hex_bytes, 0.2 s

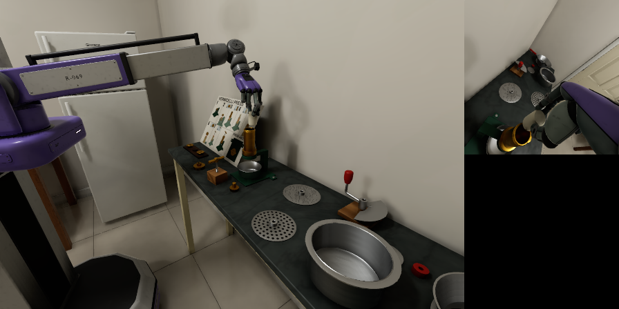R 71 168 767, 0 100 0, 42 0 -91, 24, tips 15 27 122, 24 66 123, 6 66 123, -8 28 64, -17 31 56. Base. Camera 447, -1 40 92, 100 3 0

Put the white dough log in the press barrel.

7FB8027FD800800800E818008008008008008008008008008008008008008008007928B8800
